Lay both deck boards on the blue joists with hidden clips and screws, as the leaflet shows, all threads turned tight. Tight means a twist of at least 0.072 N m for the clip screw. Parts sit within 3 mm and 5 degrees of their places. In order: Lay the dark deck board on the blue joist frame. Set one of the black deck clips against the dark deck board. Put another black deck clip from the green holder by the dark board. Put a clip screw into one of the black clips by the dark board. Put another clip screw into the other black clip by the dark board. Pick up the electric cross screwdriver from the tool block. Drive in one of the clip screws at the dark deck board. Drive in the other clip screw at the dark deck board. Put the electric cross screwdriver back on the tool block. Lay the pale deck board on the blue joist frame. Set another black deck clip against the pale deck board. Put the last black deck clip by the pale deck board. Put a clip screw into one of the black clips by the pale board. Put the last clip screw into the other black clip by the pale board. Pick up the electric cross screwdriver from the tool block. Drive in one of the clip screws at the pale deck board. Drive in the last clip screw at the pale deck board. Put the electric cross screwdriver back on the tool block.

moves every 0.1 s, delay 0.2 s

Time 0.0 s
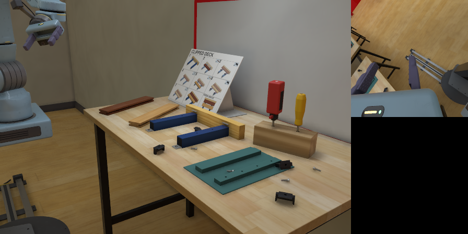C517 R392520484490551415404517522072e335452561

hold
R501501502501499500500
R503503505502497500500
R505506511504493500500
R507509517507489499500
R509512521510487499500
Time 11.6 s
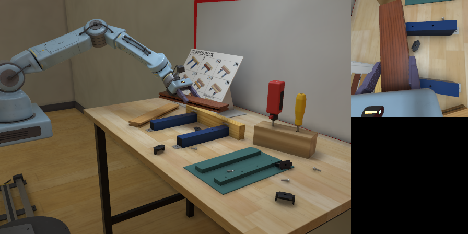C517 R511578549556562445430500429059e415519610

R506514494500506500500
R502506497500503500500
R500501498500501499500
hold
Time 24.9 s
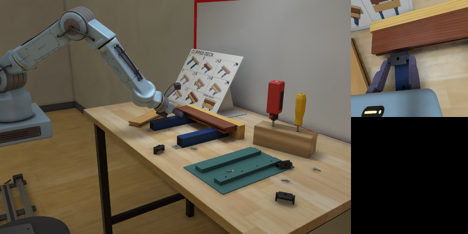C517 R505595559570556545554500416042e417504534

R507502505
R507501505
R506501504
R504501503
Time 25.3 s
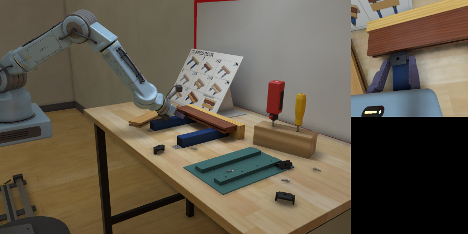C517 R506597560570555545554500416042e418506534

hold
hold
R501500501
R501500500500500500511e500501497
Re500501496
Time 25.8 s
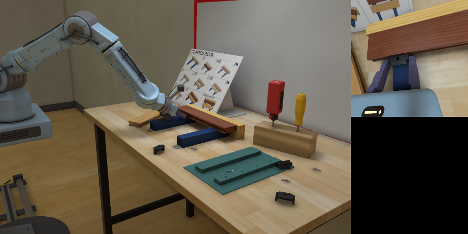C517 R508597561570556545554500416042e419507535

hold
hold
hold
R500500499
R501500498
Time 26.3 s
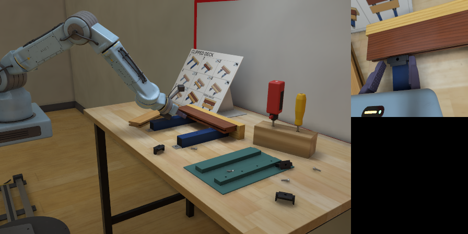C517 R508597561570556545554500416054e419507534

R499497496
R495494494
R492487493
R491483492
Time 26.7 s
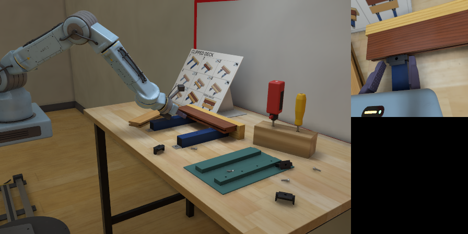C517 R508597560570556545554500416054e419507534

R494484494
R497489496
R500495499
R500498500
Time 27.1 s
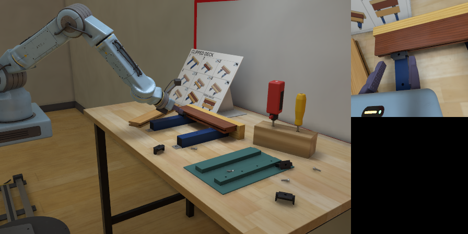C517 R505590557570555545554500416054e415501532

hold
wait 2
B500497500
B500492500
B500485500
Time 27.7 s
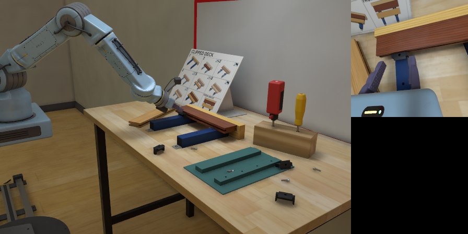C517 R505589556570556545554500416054e414500532

B500479500
B500474500
B500469500
B500463500
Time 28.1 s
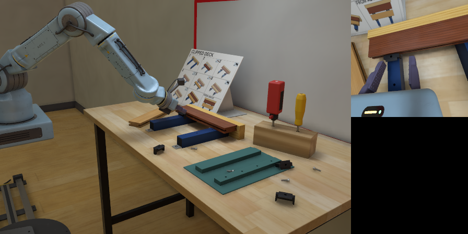C517 R509589550570556545554500416054e417500528

B499458501
B499453501
B500449500
B500445500
